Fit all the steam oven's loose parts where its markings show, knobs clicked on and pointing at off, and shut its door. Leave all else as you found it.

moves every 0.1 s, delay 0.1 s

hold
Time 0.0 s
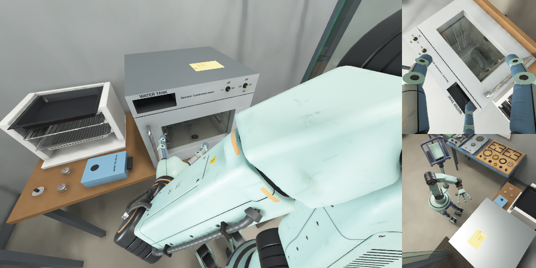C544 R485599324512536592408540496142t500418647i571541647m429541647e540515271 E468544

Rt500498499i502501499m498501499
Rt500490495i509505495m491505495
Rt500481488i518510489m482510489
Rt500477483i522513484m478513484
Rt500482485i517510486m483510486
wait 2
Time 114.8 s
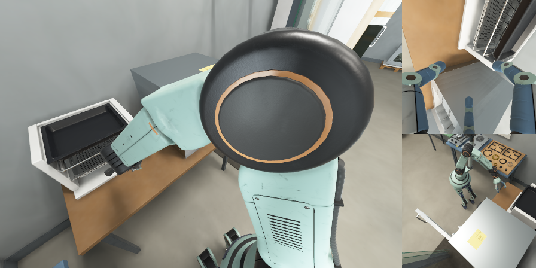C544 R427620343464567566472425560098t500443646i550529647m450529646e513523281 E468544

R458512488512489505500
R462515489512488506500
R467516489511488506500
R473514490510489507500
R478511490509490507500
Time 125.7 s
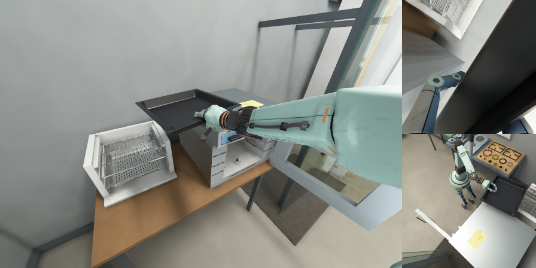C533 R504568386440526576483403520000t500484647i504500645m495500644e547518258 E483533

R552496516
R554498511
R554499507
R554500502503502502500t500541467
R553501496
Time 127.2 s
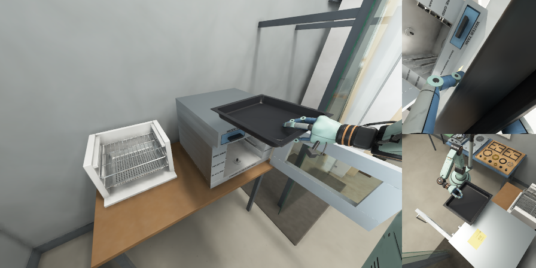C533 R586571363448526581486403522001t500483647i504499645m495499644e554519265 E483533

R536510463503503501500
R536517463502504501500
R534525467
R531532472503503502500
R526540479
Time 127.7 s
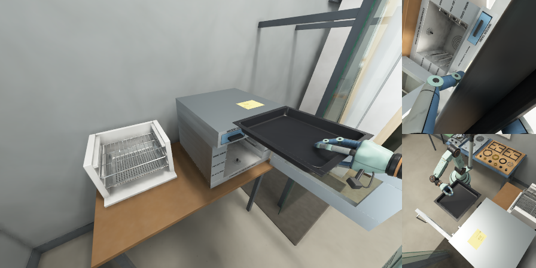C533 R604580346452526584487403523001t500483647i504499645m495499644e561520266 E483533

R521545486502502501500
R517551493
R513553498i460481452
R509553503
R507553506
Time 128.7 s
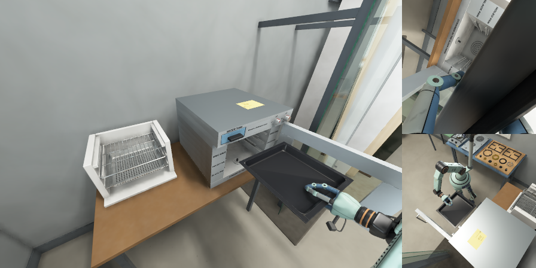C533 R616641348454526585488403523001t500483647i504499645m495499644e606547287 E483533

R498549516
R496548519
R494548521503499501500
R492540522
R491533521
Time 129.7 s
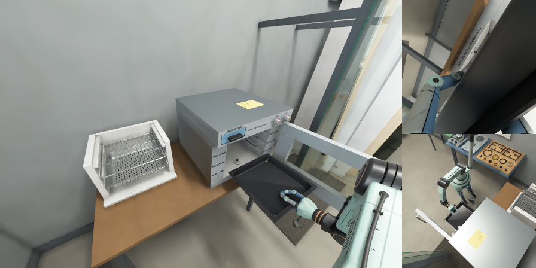C533 R610674365453526584487403522001t500483647i504499645m495499644e613575306 E483533

hold
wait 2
R500497499503499502500
hold
hold
Rm539482455
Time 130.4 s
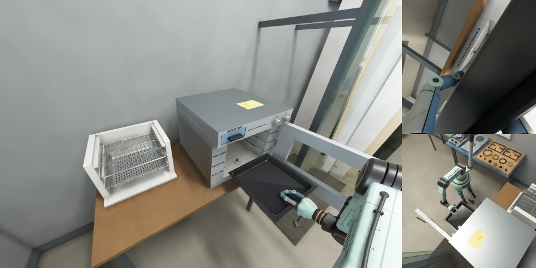C533 R610674365452525584487403522001t500483647i504499645m495499644e614575306 E483533

hold
hold
R498499505503501502500
R496499510
R494500512
R494500511503501502500
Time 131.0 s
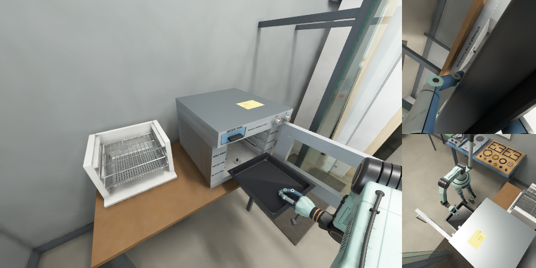C533 R609674368453525585488403522001t500483647i504499645m495499644e613576307 E483533

R494499512
R494499513502500502500
R492499513
R491499513
R491500514
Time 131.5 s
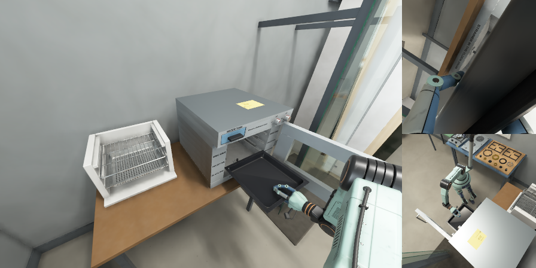C533 R604675376453525585489403522001t500483647i503499645m495499644e608577312 E483533

R491501516
R490501519
R488500521
R485499525
R484498529
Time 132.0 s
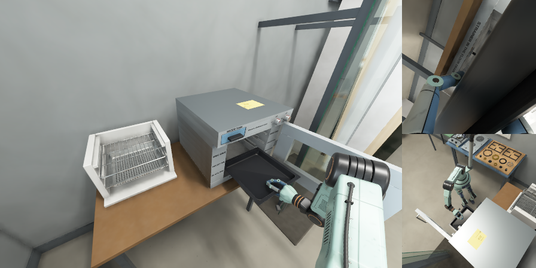C533 R599677386453525585489403522001t500483647i504498645m495499644e603579316 E483533

R481498534
R478497538
R476498541
R477498540502500501500
R479498538500500500500
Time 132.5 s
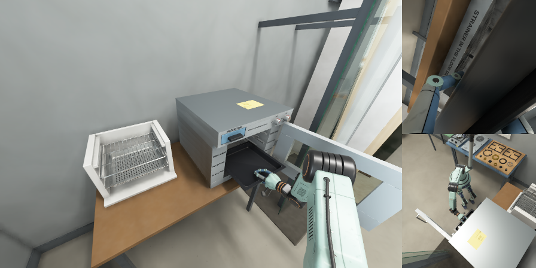C533 R586677409452525584489403522001t500483647i503498645m495499644e590584326 E483533

R480499535499501499500
R482501533498501498500
R482501532496500497500i460480451
R485502527496500497500
R488503521497500498500
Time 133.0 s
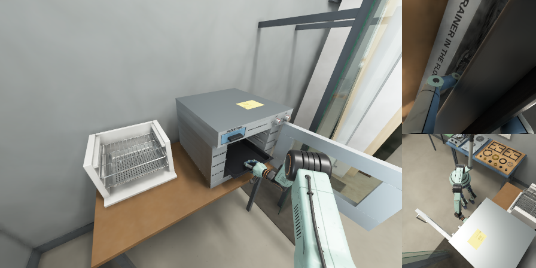C533 R576677428453531583485405527001t500484647i503500645m495500644e581587331 E483533

R494503511497501499500
hold
hold
hold
R500503500496500497500t500535474i464481459m535483462
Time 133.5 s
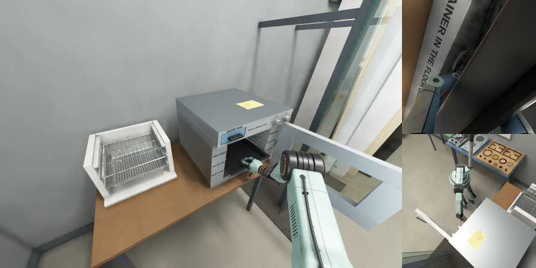C533 R574677431454532583485405528001t500484647i503500645m495500644e580588331 E483533

R501502499495500497500t500514490i486494485m514495487
R501499498496500498500t500486499i519513500m483513501
R501495498t500476500i532519502m471520503
R502491496t500472501i530519504
R504492493t500483501
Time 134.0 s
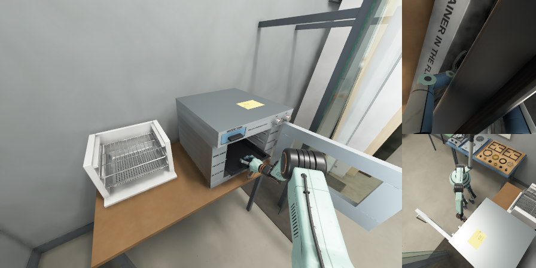C533 R574676430455536581482407532038t500469646i521512646m479512646e579585331 E483533

R507496488t500495500m491505500
R510498483t500501500
R511498479t500502500
R512496479
R510494481
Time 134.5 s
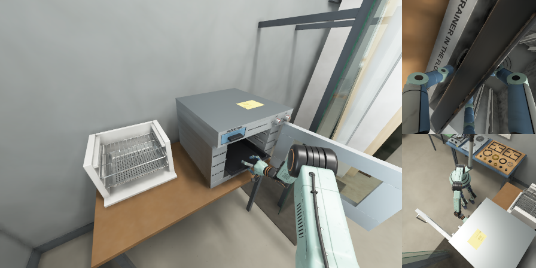C533 R580673421455537581482407532065t500459646i535520647m465521647e582578327 E483533

R509492483
R506489489
R502488496
R498490505
R494493512
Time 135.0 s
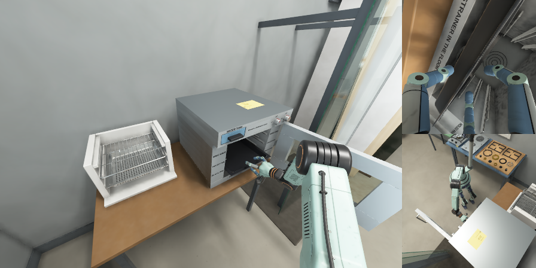C533 R582668417455537581482407532065t500459646i535520647m465521647e583573324 E483533

R490496518
R488498521
R486499524500500500500
R486500525t500502500
R485500525t500503500
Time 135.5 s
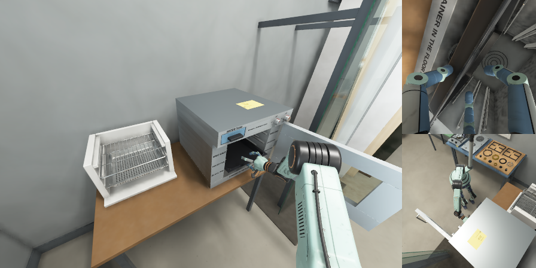C533 R576667427455538581482407533066t500458646i535520647m465521647e579576328 E483533

R486500524
R488500521
R491499516t500503500
R492499512
R494500509t500504500
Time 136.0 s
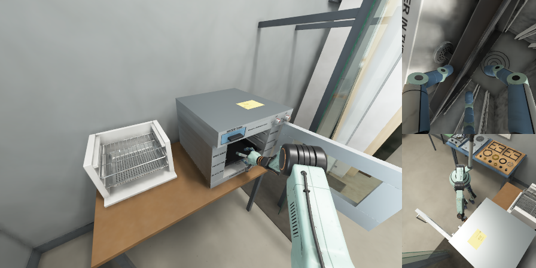C533 R570667437455538581482407533066t500458647i535520647m465521647e575580330 E483533

R497500506
Rt500505500
hold
hold
R504499492t500491500i511506500m489506500
R511498480t500484500i515508500m486508500
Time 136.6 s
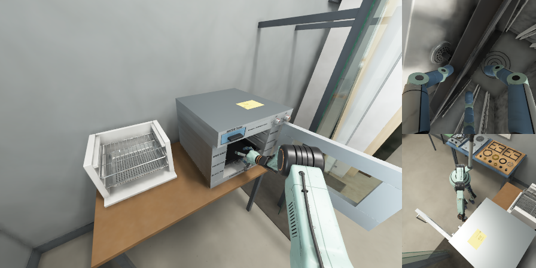C533 R570667437455538581482408533066t500459647i535520647m465521647e575580330 E483533

R518499468t500483500
R522499461
R523498458t500497500
R520499458i501501500
R503503459501500500500
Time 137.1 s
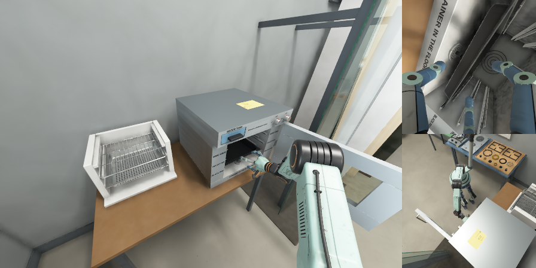C533 R580666418455537581482407532098t500442647i549528647m451528647e583571324 E483533

R483506462502500500500
R466508468502500501500
R456508473502500501500
R452507476501500501500
R451505476501500501500
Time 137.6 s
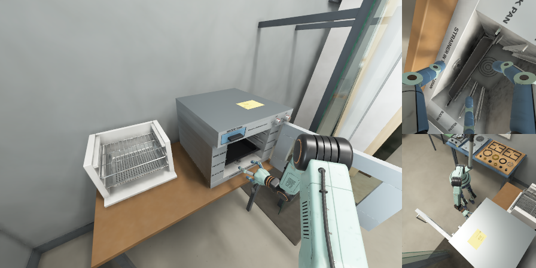C533 R569669401456534583483406529098t500442647i550529647m451528647e578566323 E483533

R452503475500500501500
R453501475
R452500474500500501500
R452500474
R453499474499500500500
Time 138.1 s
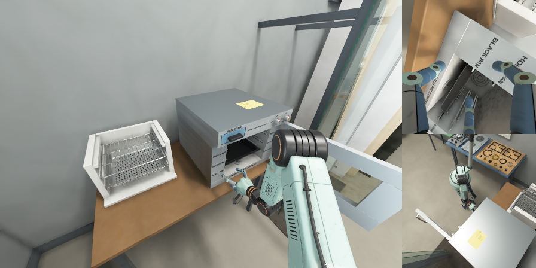C533 R542670387456533584484406529098t500442647i550529647m451528647e562563325 E483533

R453499474
R453499475499500499500
R452499476499499499500
R451500478
R450501480500499499500
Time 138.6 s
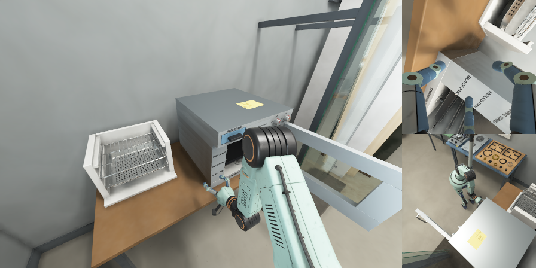C533 R513670372457535583483406531098t500442647i550529647m451528647e536560322 E483533

R449501483
R448501485
R448502488
R447502490501499500500
R446502492501499501500
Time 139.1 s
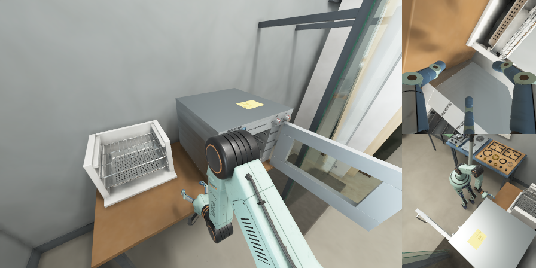C533 R488670364457536583482407531098t500442647i550529647m451528647e516561316 E483533

R447502493
R447501493500500501500
R447501492500500502500
R447500492499499502500
R447498492
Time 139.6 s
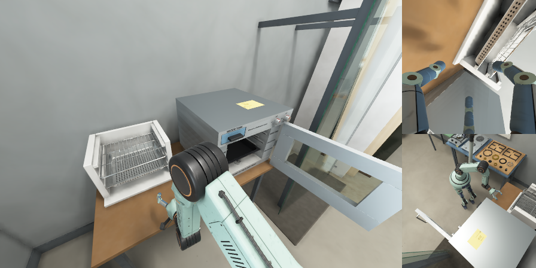C533 R455671359455534583484406530098t500442647i550529647m451528647e495564303 E483533

R451497492498499499500
R455496492
R464495494498499499500
R474496496498498499500
R486497498
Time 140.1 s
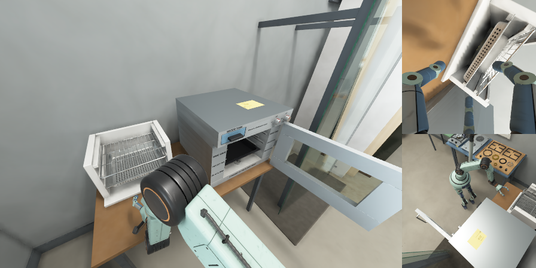C533 R433670355455537581483407532098t500442647i550529647m451528647e488564296 E483533

hold
R500500500
hold
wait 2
R501501501
hold
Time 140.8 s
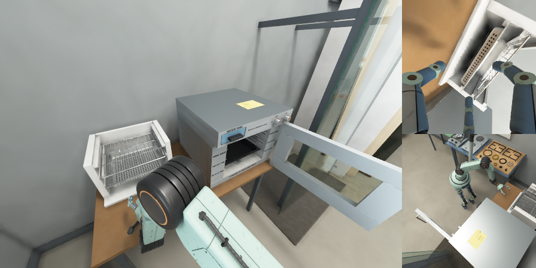C533 R429669355454538580482407533098t500442647i550529647m451528647e488564295 E483533

hold
hold
R496500508t500506500i496498500m504497500
R491500517
R486501527i496498500m504497500
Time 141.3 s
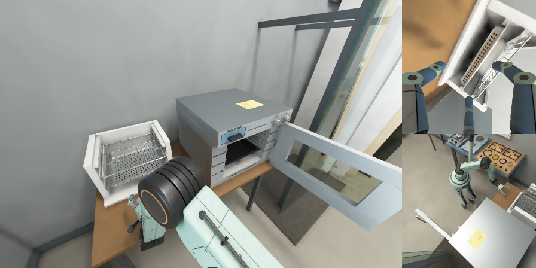C533 R428669359454537581482407533092t500446647i547527647m453527647e488565296 E483533

R481501535i496498500m505498500
R480501538i496498500m505498500
R479500539t500496500i496498500m505498500
R479500540i496497500m504497500
R479501539i496497500m504497500
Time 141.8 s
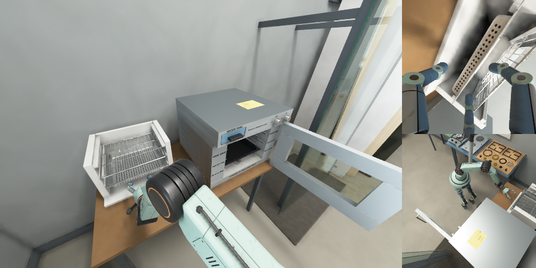C533 R416670379454538581482407533084t500445647i542525647m459524647e487575302 E483533

R481501535501500500500i496497500m504497500
R482502532i496498500m504498500
R485505527500500500500i495498500m504498500
R488508523i495498500m504498500
R491507516i495497500m504498500
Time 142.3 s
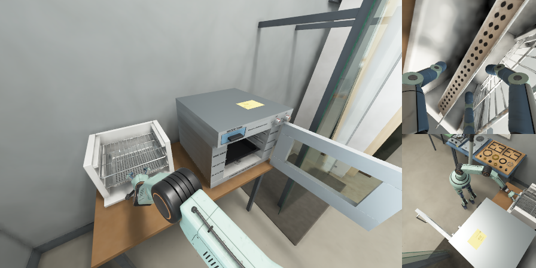C533 R407672396455537581482407533076t500444647i536521647m465520647e486588307 E483533

R493504511i496497500m504498500
R495503509i496497500m504497500
R495503508i495497500m504497500
R496503507i495497500m504497500
R496503507i495497500m505498500
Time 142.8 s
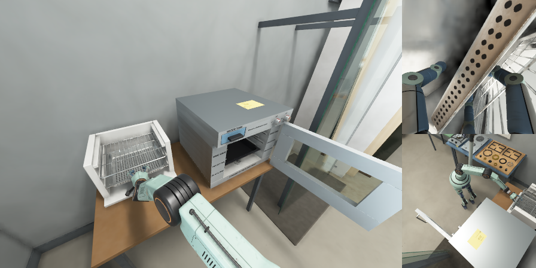C533 R404674401454537581482407533068t500444647i531518647m470517647e485594308 E483533

R496504508i495497500m505498500
R496503508i495497500m505498500
R496503507i495497500m504497500
R496503506i495497500m504497500
R497502506i495497500m504497500
